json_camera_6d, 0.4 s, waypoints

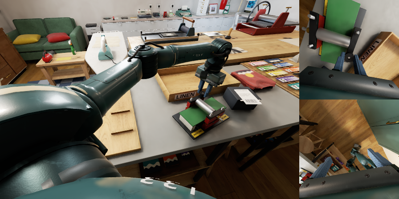R 463 245 80, -1 75 66, -16 65 -74, 110. L 257 -33 605, -1 74 67, -56 -56 61, 27. Base. Head 41 42. Camera 1330, 0 -74 -67
{"right": {"position": [0.463, 0.245, 0.080], "rotation": [0.986, 0.114, -0.119, -0.164, 0.650, -0.742], "gripper": 0.110}, "left": {"position": [0.257, -0.033, 0.605], "rotation": [-0.826, 0.367, -0.427, -0.563, -0.558, 0.609], "gripper": 0.027}, "base": [0.000, 0.000, 0.000], "head": [0.721, 0.735]}

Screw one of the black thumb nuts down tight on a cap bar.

{"right": {"position": [0.463, 0.245, 0.081], "rotation": [0.986, 0.114, -0.119, -0.164, 0.649, -0.742], "gripper": 0.110}, "left": {"position": [0.257, -0.033, 0.605], "rotation": [-0.829, 0.364, -0.424, -0.559, -0.560, 0.611], "gripper": 0.023}, "base": [0.000, 0.000, 0.000], "head": [0.720, 0.735]}
